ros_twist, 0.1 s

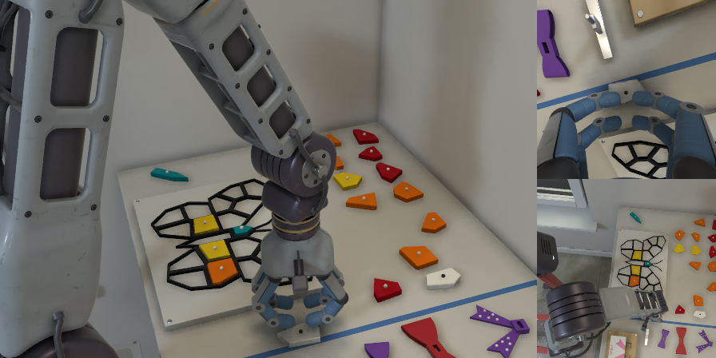R 628 133 823, 0 0 -100, -96 26 0, 14, tips 18 -15 130, 18 15 130, -18 14 131, -18 -15 131. Base. Camera 411 -519 1468, 23 82 -52, 95 -30 -5

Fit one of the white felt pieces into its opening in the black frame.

twist: {linear: {x: -0.002, y: 0.008, z: -0.051}, angular: {x: 0.00, y: 0.00, z: 0.00}}
gripper: {position: 0.011}
thumb: {thumb_x: 0.000, thumb_y: 0.029, thumb_z: 0.000}
index: {index_x: 0.000, index_y: -0.021, index_z: 0.001}
middle: {middle_x: 0.000, middle_y: -0.029, middle_z: -0.002}
ring: {ring_x: 0.000, ring_y: 0.033, ring_z: -0.001}
cmd_vel: {linear: {x: 0.000, y: 0.000}, angular: {z: 0.00}}
